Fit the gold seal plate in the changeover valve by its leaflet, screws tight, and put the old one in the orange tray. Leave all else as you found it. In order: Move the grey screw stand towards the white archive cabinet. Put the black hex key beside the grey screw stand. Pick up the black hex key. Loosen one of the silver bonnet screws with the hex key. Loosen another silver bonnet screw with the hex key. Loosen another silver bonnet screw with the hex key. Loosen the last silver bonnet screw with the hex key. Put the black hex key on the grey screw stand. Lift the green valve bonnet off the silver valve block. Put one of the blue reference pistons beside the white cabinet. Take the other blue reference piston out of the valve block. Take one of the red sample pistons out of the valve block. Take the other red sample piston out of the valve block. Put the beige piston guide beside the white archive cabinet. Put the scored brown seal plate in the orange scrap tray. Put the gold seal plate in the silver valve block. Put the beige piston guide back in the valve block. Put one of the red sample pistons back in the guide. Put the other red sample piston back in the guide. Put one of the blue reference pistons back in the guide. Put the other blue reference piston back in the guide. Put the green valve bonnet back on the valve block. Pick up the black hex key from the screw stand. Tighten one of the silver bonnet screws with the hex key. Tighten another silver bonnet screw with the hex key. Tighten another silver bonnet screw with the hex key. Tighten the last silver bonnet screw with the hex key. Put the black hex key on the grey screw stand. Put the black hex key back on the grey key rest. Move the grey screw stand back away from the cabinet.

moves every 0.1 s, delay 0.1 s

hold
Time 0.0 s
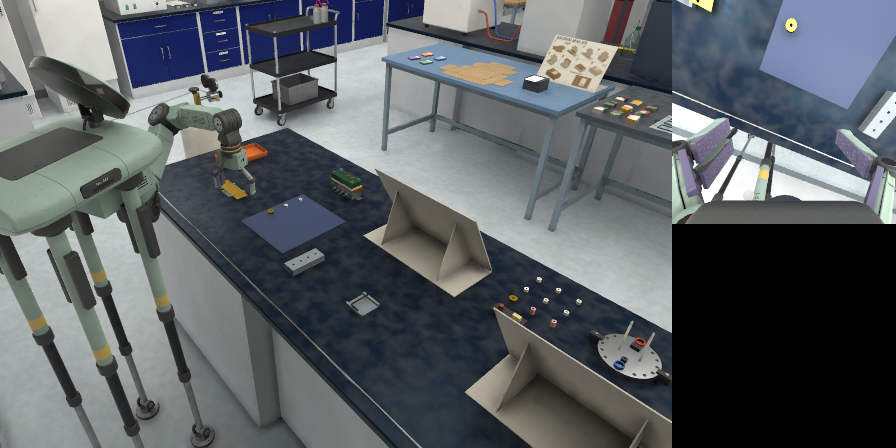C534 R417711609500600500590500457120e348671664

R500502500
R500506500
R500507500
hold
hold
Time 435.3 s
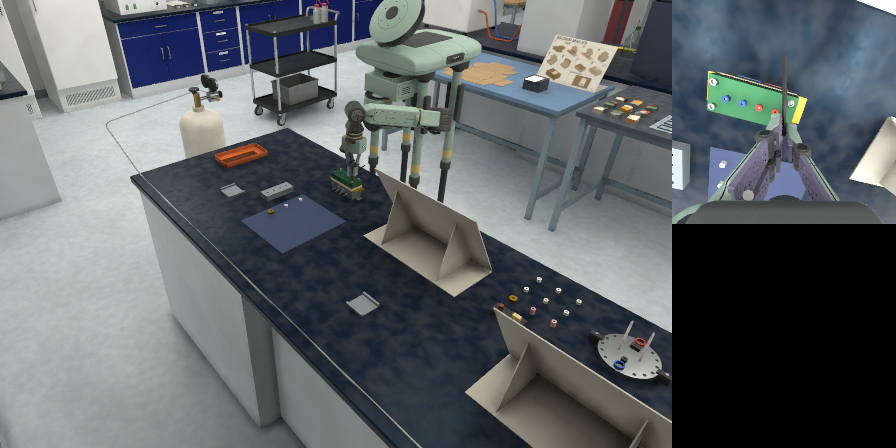C534 R518730678499600500575500434004e603687704

R502500497500562500500e500498501
R501500497500561500500e500498501
R500500497500562500500e499501499
R499500497500561500500e497500498
R498500497500561500500e497499498
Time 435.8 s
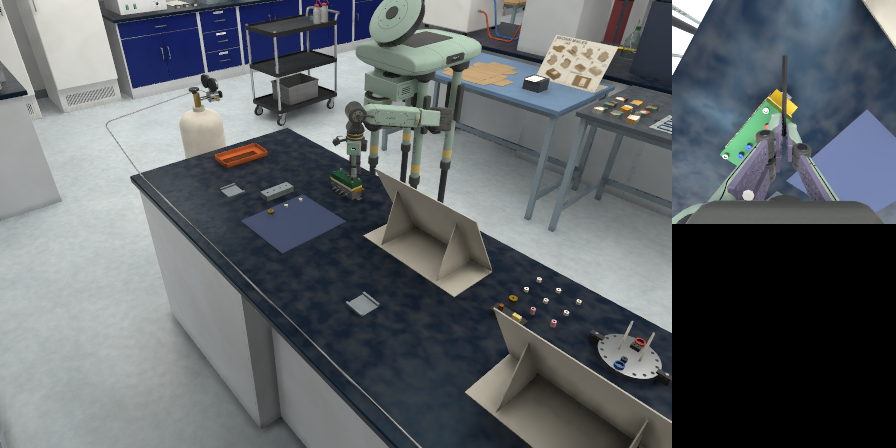C534 R519730676500600500473500404004e603687704

R498501497500561500500e497499498
R497501498500560500500e497500498
R497501499500561500500e497500498
R496501500500562500500e497499498
R496501501500561500500e498500498
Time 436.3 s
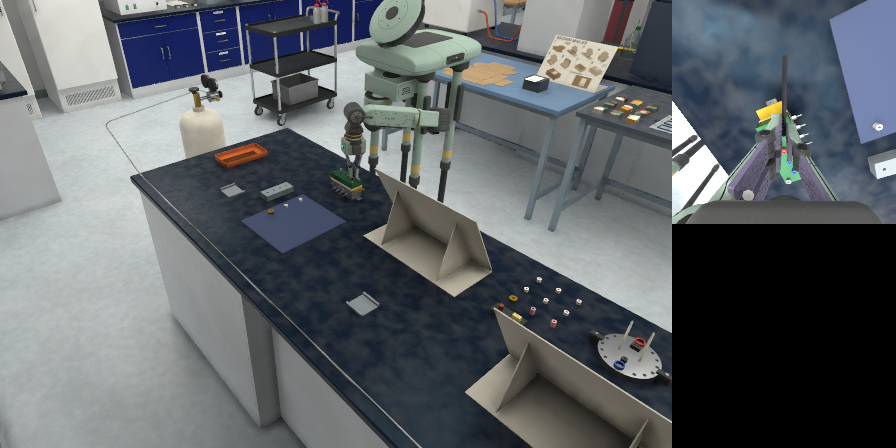C534 R517730675500600500402500482004e602686703

R497501502500562500500e497508495
R497501502500559500500
R498500502501546500500e499503498
R499500502501530500500e501492503
R500498501
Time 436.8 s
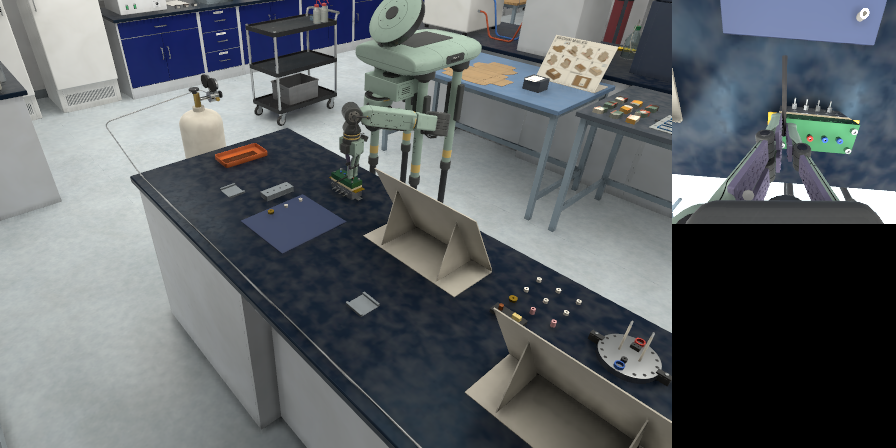C534 R516730675500600500434500575004e600689701

R500495500500498500500
R501495499500474500500
R502497499500453500500
R503499498500443500500
R504500498500441500500e503485509
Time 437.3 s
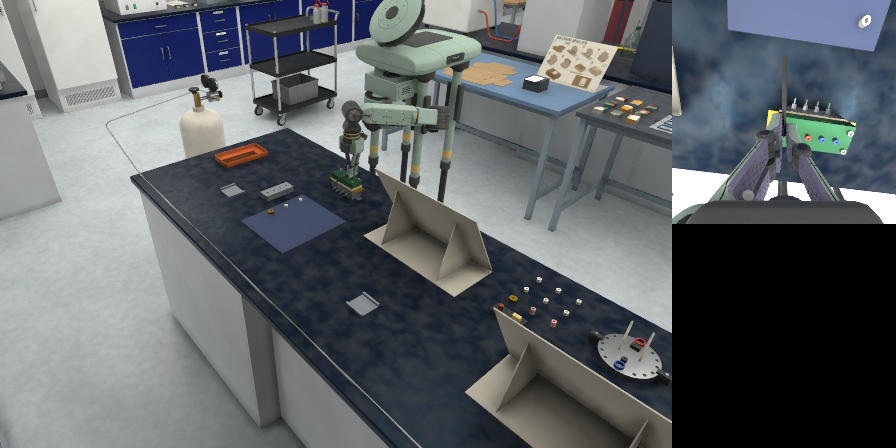C534 R516729675500600500419500558004e600683703

R504500500500442500500e503484510
R504500501500443500500e503493506
R503499501500442500500e503494505
R502500501500441500500e503501502
R502500502500441500500e503498503
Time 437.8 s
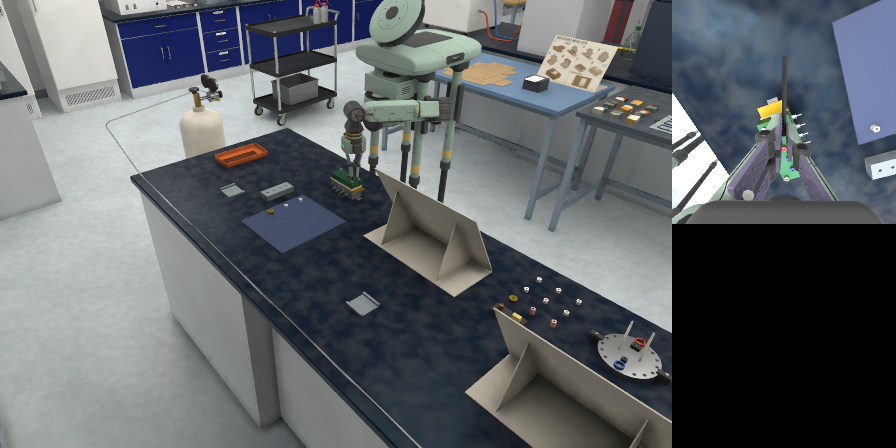C534 R518729675500600500410500457004e602677707

R502500503500443500500e503502502
R502499503500442500500e502502501
R501500503500442500500e502501501
R500500503500442500500e500502499
R500500504500441499500e501499501
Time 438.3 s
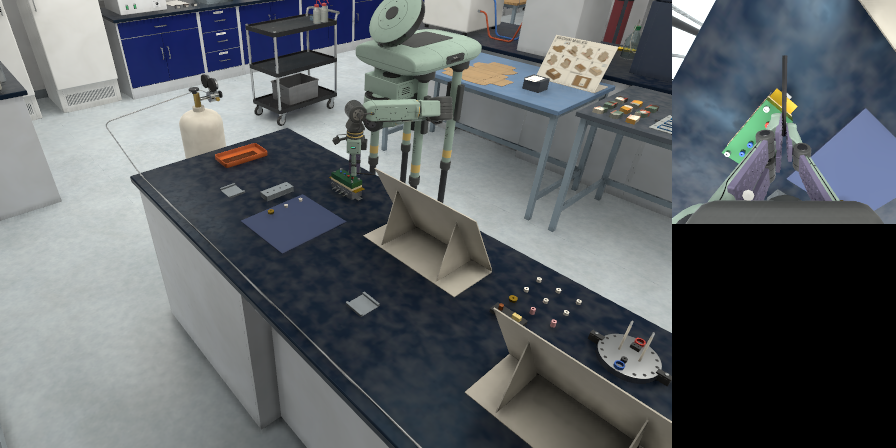C534 R519729677500600500494500400004e603677708

R499500503500441500500e499501499
R498500503500442500500e499500499
R497500502500443500500e498501498
R496500502500441500500e497500498
R496500501500441500500e497498499
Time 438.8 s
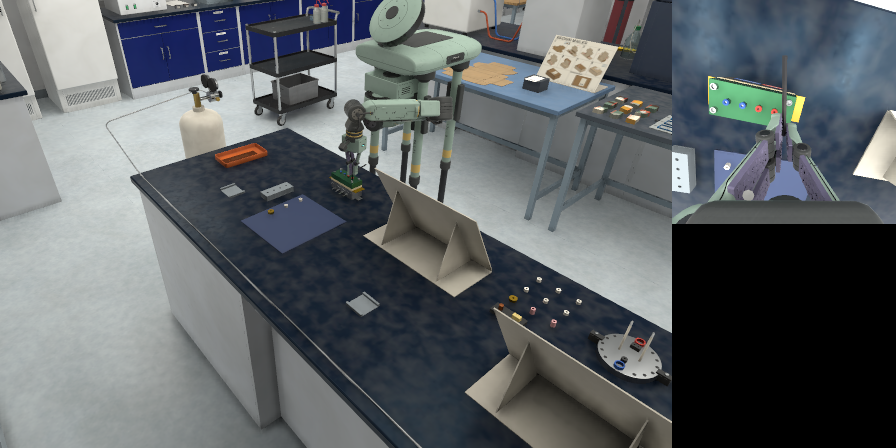C534 R518729678500600500585500447004e603678708

R497500500500442500500e497502497
R497500499500442500500e497497499
R497500499500441500500e497494500
R497500498500442500500e497500497
R498500498500445500500e498501498
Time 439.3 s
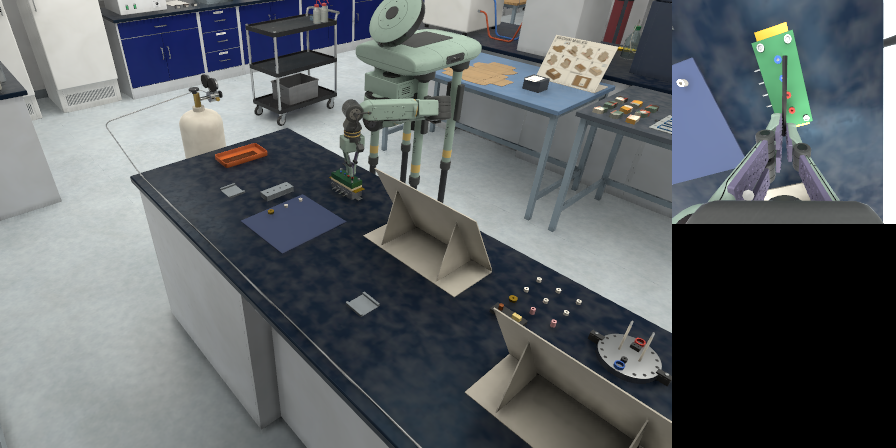C534 R516729678500600500587500550004e601676707

R498500498500455500500e498504497
R499500499500469500500e499505497
R500503499500484500500
R500506499
R500505500
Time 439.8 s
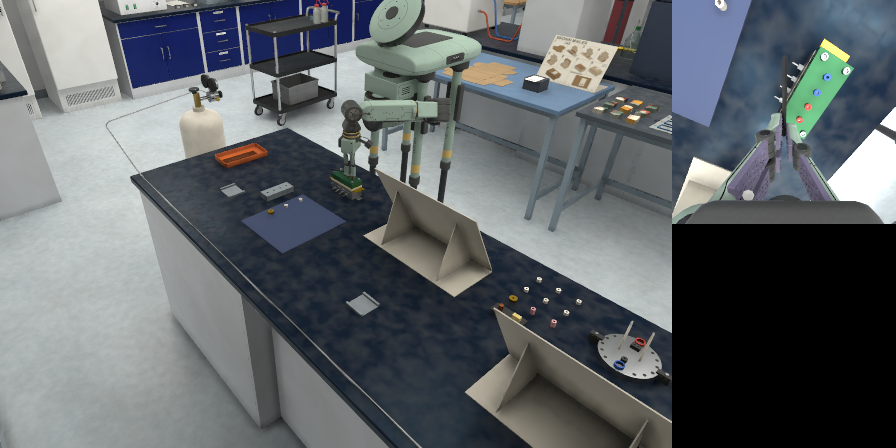C534 R515729677500600500536500593004e601678706

hold
hold
R501501501501514500500
R501500502501529500500
R502500502500544500500
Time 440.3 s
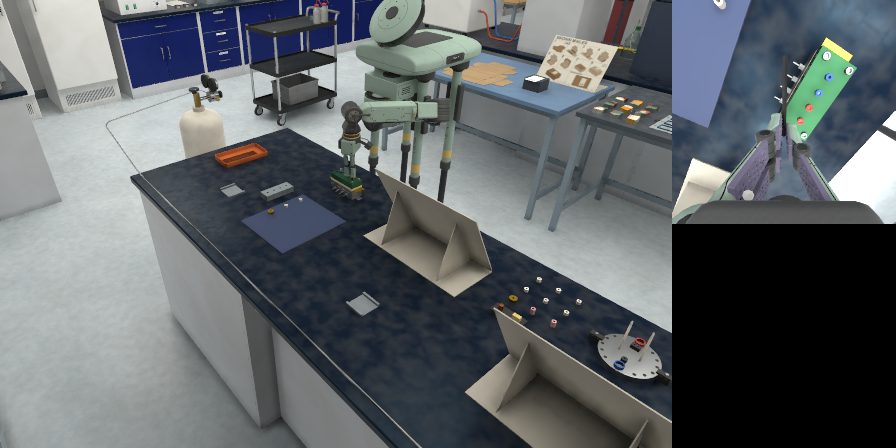C534 R515730677500600500542500591004e601679706

R503500503500556500500e502526491
R504500502500560500500e502514496
R504501502501561500500e501506499
R504500501500561500500e502497503
R504500500500561499500e502502501
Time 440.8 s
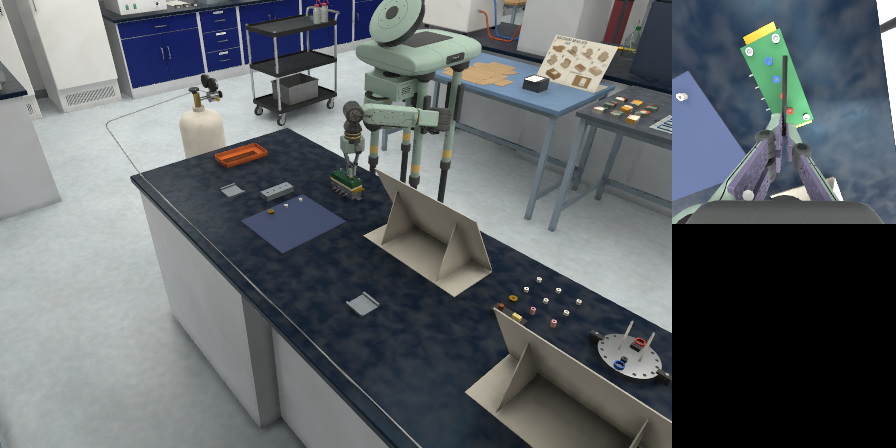C534 R517730678499600500599501517004e602687703

R504500499500561499500e502498502
R504500498500561500500e501503500
R503500498500562500500e502498502
R502500497500561500500e500498501
R502500497500561499500e500497501
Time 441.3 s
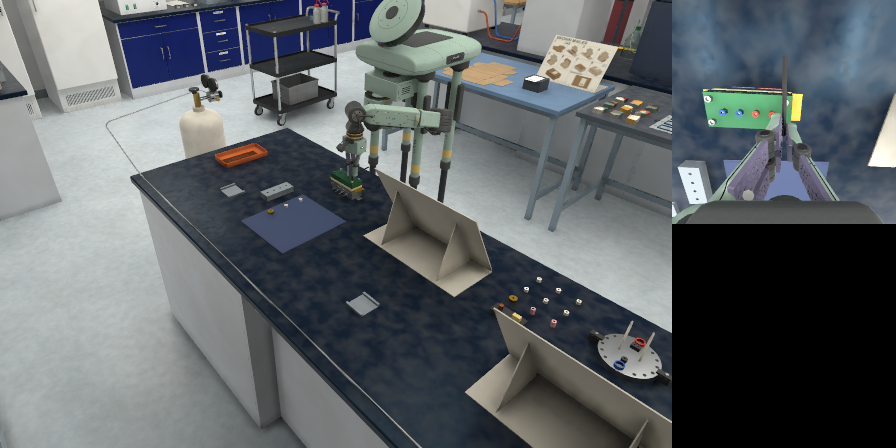C534 R518730678499600500558500419004e603687704

R501500497500562499500e499501499
R500501497500562500500e498499499
R499501497500561500500e498501498
R498501497500561500500e497499498
R498501497500561500500e496501497
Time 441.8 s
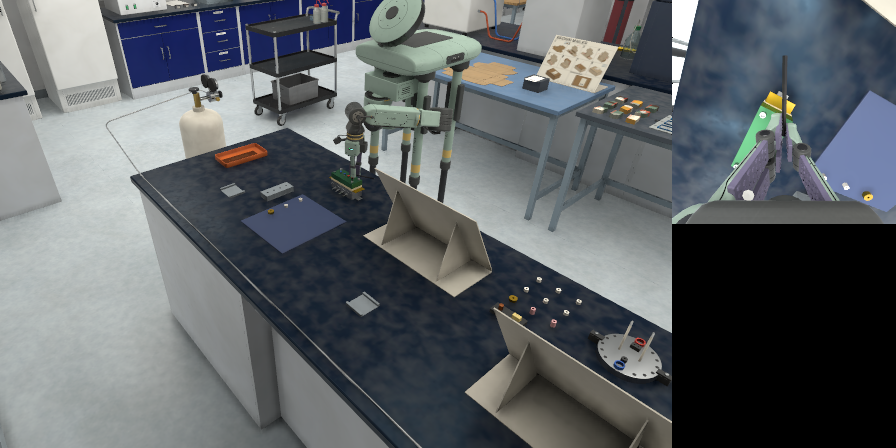C534 R519730676500600500452500412004e603687704

R497501498500561500500e497499498
R497501499500561500500e497499498
R497501500500560500500e498498499
R497501501500561500500e498501498
R497501502500561500500e497500498
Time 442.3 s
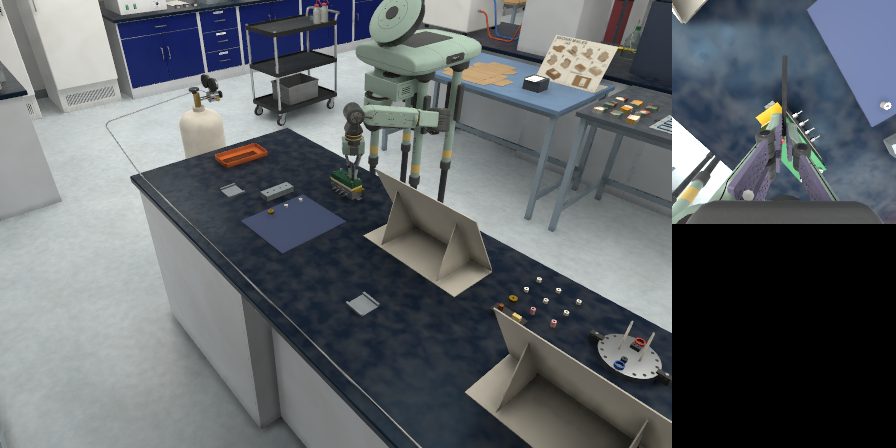C534 R517730675500600500400500505004e601686703

R497501502500560500500
R498501502500545500500e498510495
R499500502500530500500
R500498501
R500495500501499500500
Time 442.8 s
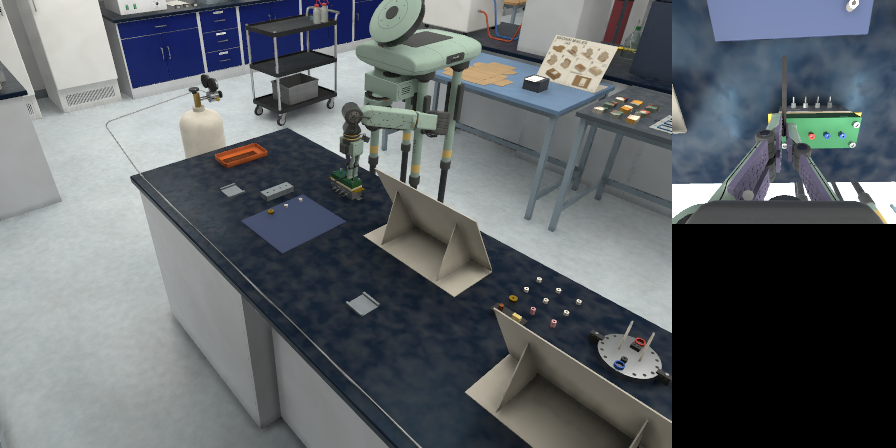C534 R516730676500600500441500580004e600689701

R501495499501475500500
R502497499500454500500
R503500499500443500500e504477512
R504500499500442500500e503482510
R504500499500441500500e503486509
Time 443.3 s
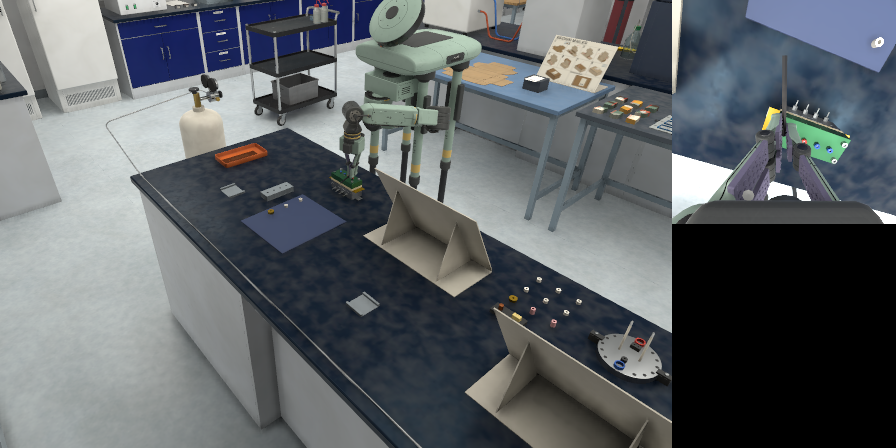C534 R516729675500600500408500540004e601683704

R503500500500441500500
R503500501500443500500e502491506
R503499502500443500500e502495504
R503500502500441500500e503502501
R502500502500442500500e502501501
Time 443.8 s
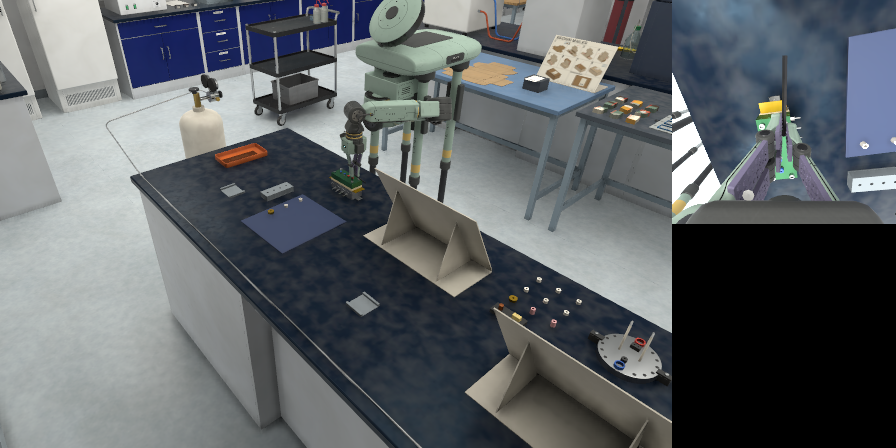C534 R518729676500600500421500438004e602677708

R501500503500442500500e502502501
R501500504500441500500e501497503
R500500504500441500500e501498502
R500500503500442499500e500501499
R499500503500442500500e499499500
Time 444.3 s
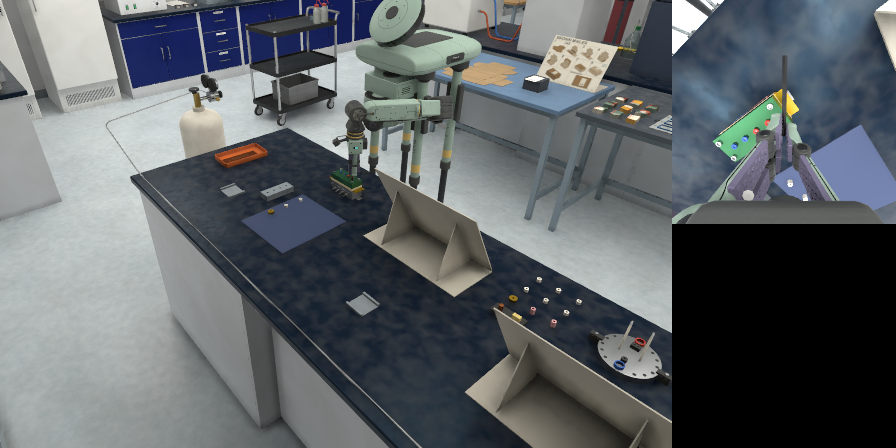C534 R519729677500600500516500401004e603677709

R498500502500443500500e499501499
R497500502500441500500e498499499
R496500502500441500500e497501497
R497500501500441500500e497500498
R497500500500441500500e497500498
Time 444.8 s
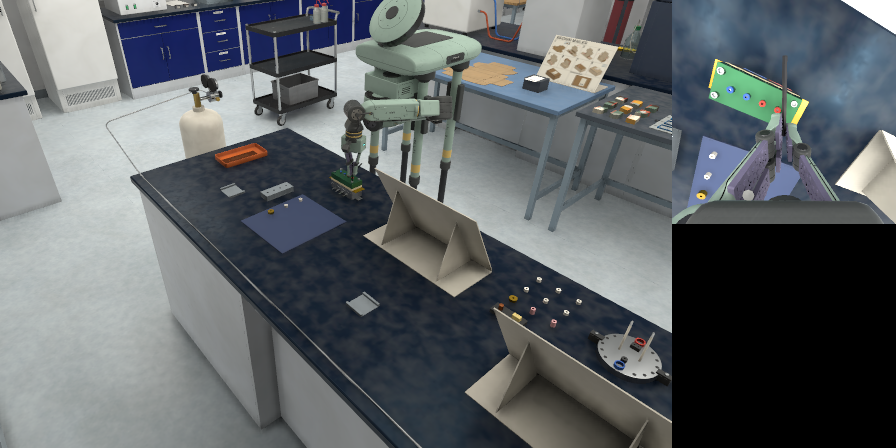C534 R518729678500600500594500466004e603677708

R497500499500442500500e497502497
R497500499500442500500e497499498
R497500498500442500500e497497499
R497499498500444500500e497503496
R498500498500455500500
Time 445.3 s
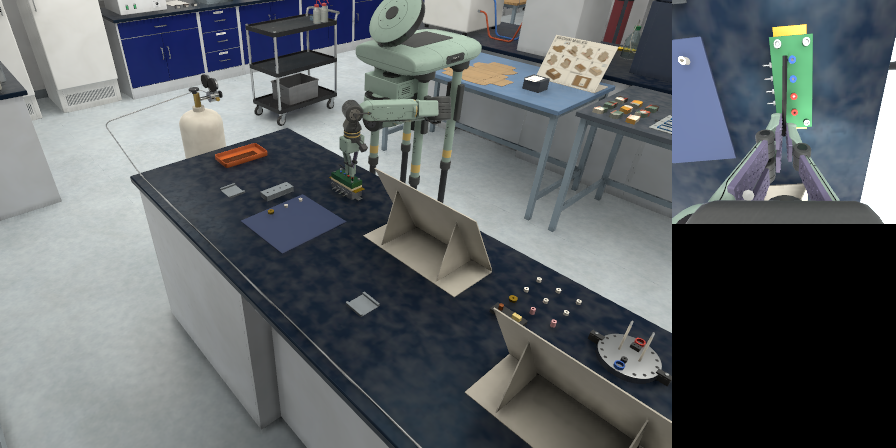C534 R516729678500600500575500566004e601677707

R499501498500469500500
R500503499500484500500
R500505500
R500505500
hold
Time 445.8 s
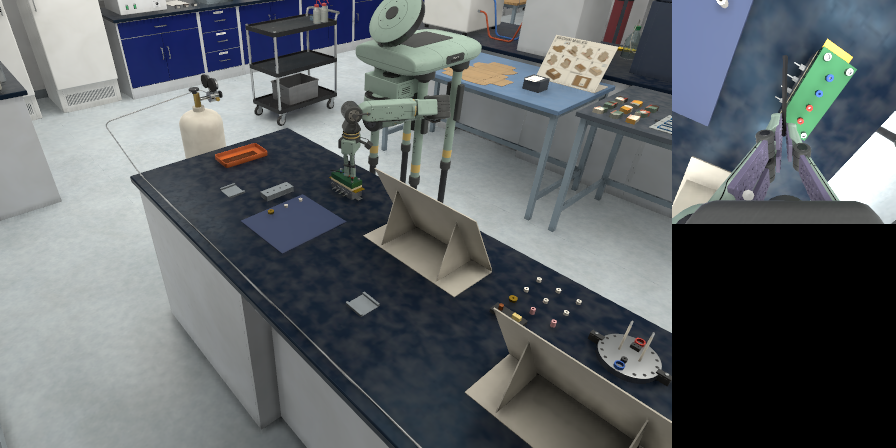C534 R515730677500600500535500594004e600676707

hold
R501501501501514500500e501510496
R501500502501529500500
R502500502500544500500
R503500503500555500500
